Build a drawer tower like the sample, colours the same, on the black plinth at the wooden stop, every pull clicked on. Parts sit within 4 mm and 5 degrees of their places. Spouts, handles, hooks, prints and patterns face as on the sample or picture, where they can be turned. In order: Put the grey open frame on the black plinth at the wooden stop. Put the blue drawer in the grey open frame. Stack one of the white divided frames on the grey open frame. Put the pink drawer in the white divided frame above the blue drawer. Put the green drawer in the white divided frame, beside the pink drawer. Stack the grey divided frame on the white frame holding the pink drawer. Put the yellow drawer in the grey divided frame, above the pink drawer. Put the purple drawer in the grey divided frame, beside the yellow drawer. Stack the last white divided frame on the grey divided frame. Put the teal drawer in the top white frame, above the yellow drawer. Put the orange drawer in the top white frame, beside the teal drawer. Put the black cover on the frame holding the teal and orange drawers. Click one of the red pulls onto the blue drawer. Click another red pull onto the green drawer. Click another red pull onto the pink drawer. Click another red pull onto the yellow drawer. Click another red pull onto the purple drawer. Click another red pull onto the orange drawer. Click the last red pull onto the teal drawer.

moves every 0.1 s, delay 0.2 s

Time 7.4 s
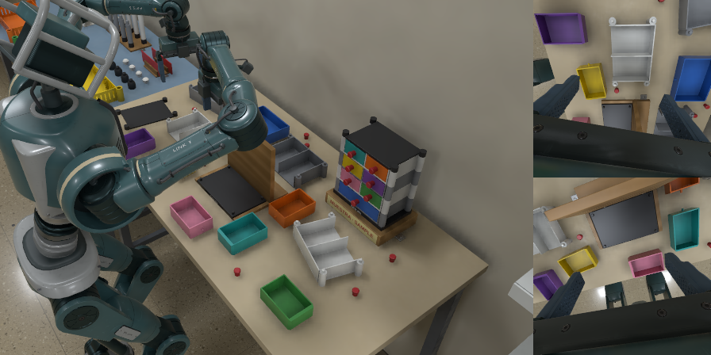C541 R470703546499600500555501416110e488655470 L439707605500600500592500539110e364658617

B537513517
B529509513
B518505508
B508503503
hold
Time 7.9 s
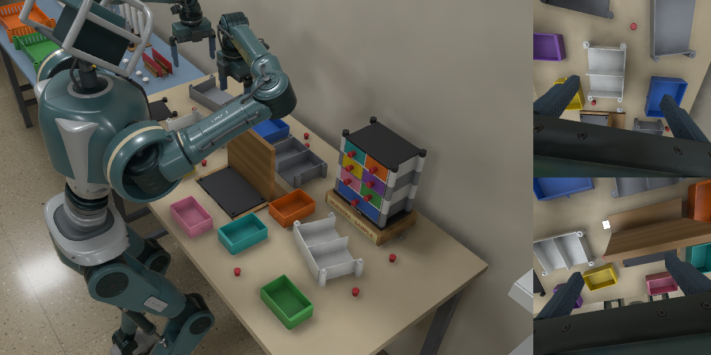C541 R479704570499600500560501420110e504655498 L445708627500600500589500545110e370658635

hold
hold
hold
hold
hold
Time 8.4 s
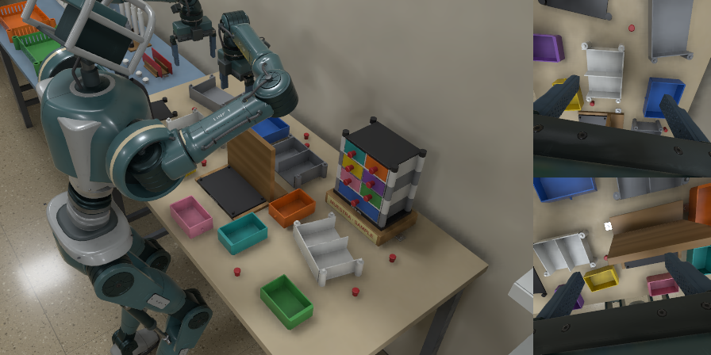C541 R479703571499600500561501420110e505655500 L445707627500600500589500545110e370658637

R506501496500504500500 L502503502500495500460
R513502492500509500500 L506508505500488500460
R524503485500518500500 L510514509500477499460
R534504478500526500500 L513519513500468499460
R542504472500532500500 L516523515500463499460
R548505468500536500500 L518527517501460499460e516503500
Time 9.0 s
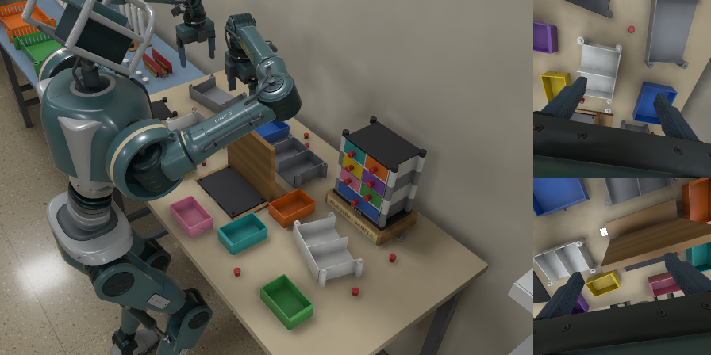C541 R485704567500600501548501412110e507656495 L447711629501600500579499562087e372659637

R549505467500537500500 L520531519500460499460e518506500
R549505468499536500500 L522535521500459499466e522510500
R545505471499532500500 L523537522500459499500e526512499
R539504475500528500500 L525536524500459499500e529513497
R528503482500520500500 L527534525499459500500e534517495
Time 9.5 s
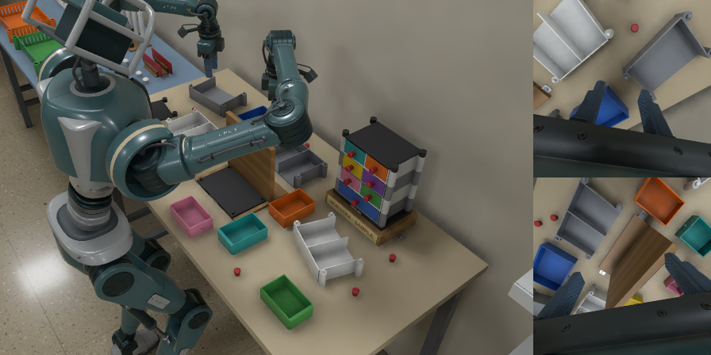C541 R511707551499600501484500401110e512658476 L457726639501600501516499599042e382662638

R517502489500510499500 L528530525499461500500e536518492
R508501495500504499500 L525528523499464500500
L521525518500468500500
L513519511500479500500
L506513505500490500500
